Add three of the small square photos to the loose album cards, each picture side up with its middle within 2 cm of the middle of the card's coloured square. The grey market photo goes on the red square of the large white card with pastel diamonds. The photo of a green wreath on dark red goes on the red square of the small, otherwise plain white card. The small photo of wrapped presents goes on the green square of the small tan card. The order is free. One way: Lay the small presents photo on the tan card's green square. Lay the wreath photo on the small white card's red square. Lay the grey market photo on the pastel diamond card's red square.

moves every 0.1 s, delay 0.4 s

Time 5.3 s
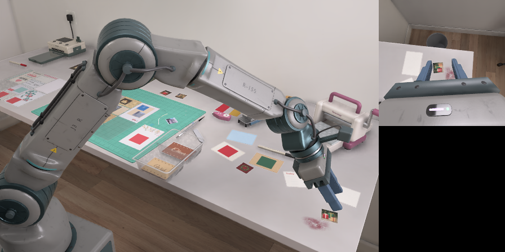C531 R584636393556580479464501407048e474549387

R500510500e499513500
R499505500e500506500
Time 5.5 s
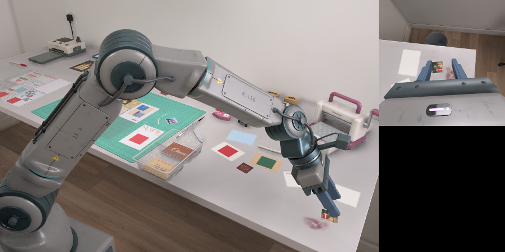C531 R584641393556580479464500407048e474554387

hold
hold
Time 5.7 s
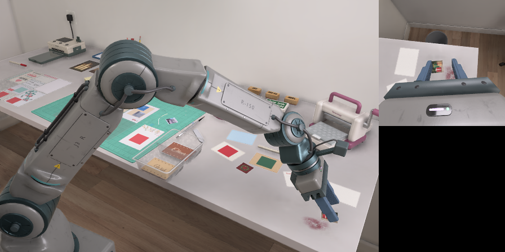C531 R584644393556580479464500407048e474558386

R500501500500500500495
R501502501
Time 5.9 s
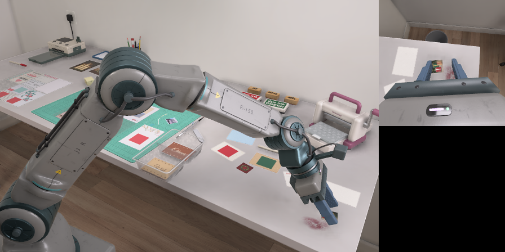C531 R584646393556580479464500407048e474561386

R502503503500499500500
R503503504
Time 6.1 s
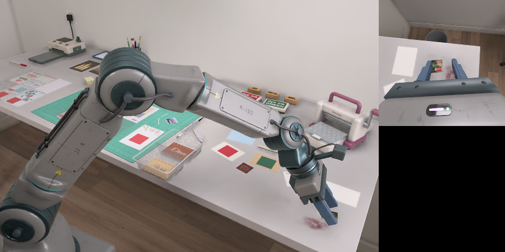C531 R584646393556580479464501407048e473561386

R503503505500498500500
R503503505
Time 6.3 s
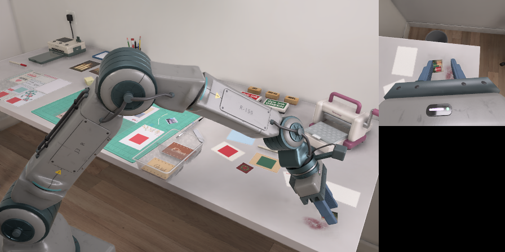C531 R584646393556580479464500407043e473561386

R503502504500498500500
R503502504
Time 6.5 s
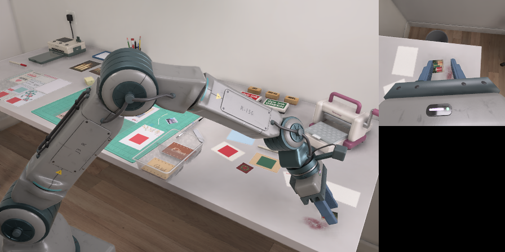C531 R584647394556580479464500407043e474562386

R503503504500499500500
R502504503
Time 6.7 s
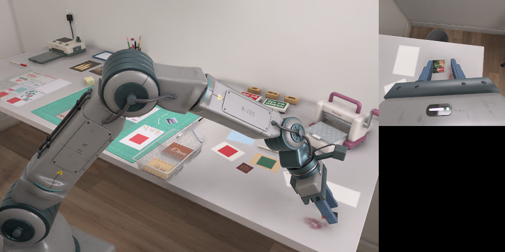C531 R585648395556580480466500406043e475562387

R501505501
R500505500
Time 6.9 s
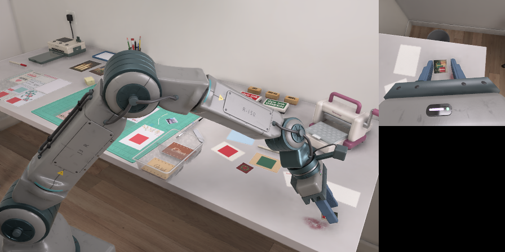C531 R586648395556580481467500406043e475563387

R499506500
R499505499
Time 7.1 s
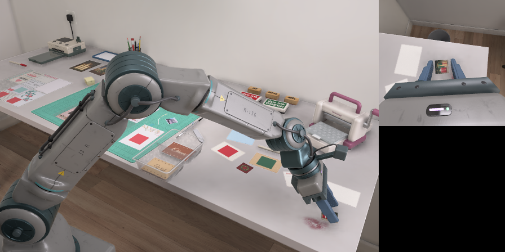C531 R586649396556580481467500406043e476563387

R500500500
hold
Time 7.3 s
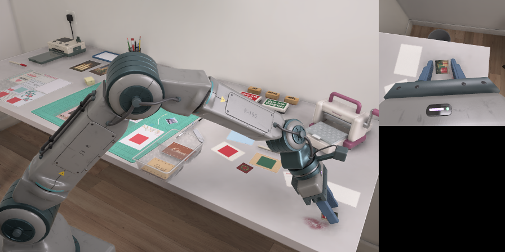C531 R586650396556580481467500406043e476564387

hold
hold
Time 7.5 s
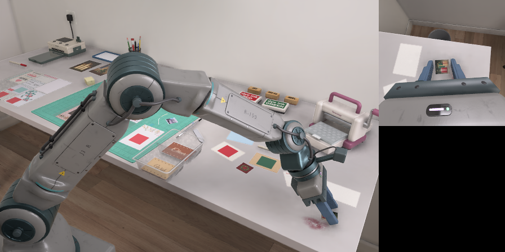C531 R586650396557580481467500406043e477564387

hold
hold
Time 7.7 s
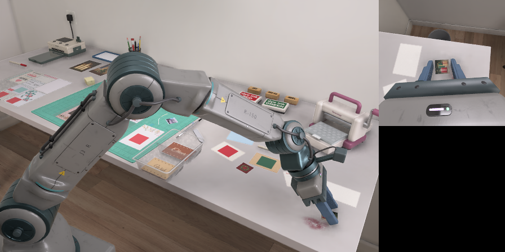C531 R586650396556580481467500406043e477564388

R499503499
R499505499
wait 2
R499506500
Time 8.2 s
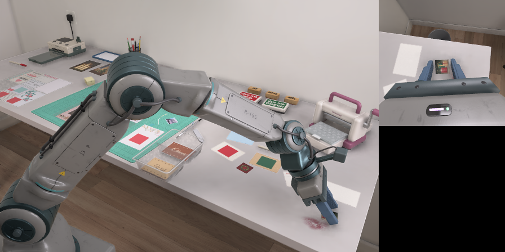C531 R586650396556580481467500406043e477564387

hold
R499507500
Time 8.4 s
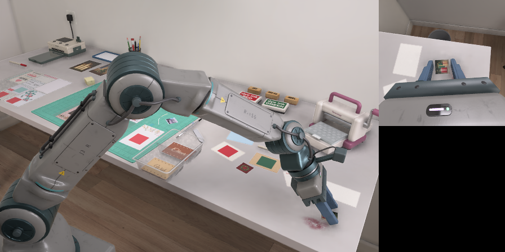C531 R586650396557580481467501405043e477564388

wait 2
R500505500500500501493
R500504500
hold
R499503499500500501497
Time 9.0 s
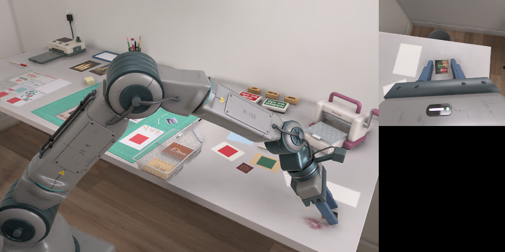C531 R586650396557580481467500405043e476564388

R499499500
R499493500
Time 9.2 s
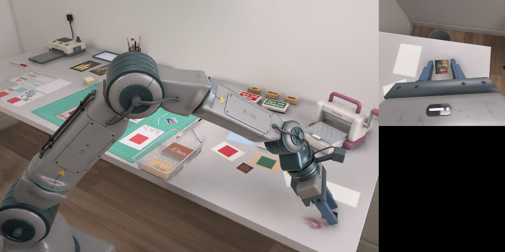C531 R586650396557580481467500405037e476564388

R499485503
R498481505
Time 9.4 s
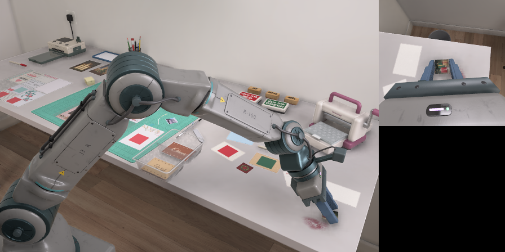C531 R586650396557580481467500405036e476564388

R498486504
R499495501500500501503
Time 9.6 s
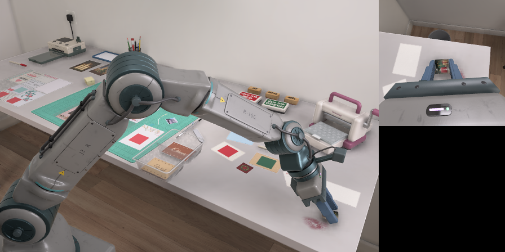C531 R586650396557580481467500405034e476564388

R500500500
R500501500500500500497
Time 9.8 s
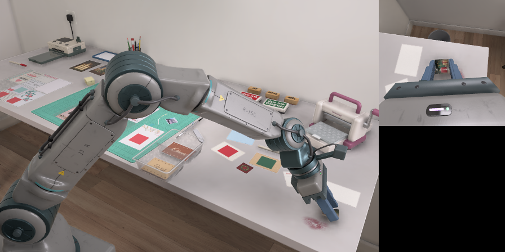C531 R586647397557580481467500405034e475563387

hold
R500500500500500500490
